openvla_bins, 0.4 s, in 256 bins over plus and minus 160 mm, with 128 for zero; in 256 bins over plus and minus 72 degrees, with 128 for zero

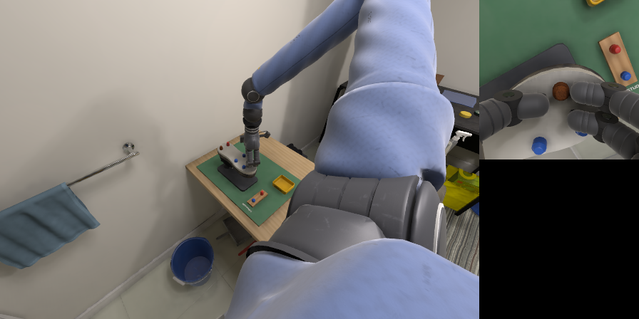R 50 5 969, 0 72 70, 18 69 -70, 18, tips 0 -21 159, 15 20 160, -15 19 160. Base. Head -50 44. Camera 848, 0 -72 -70

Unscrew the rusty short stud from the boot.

130 125 131 128 183 182 30 128 128 128 128 128 128 128 128 128 128 128 128 128 128
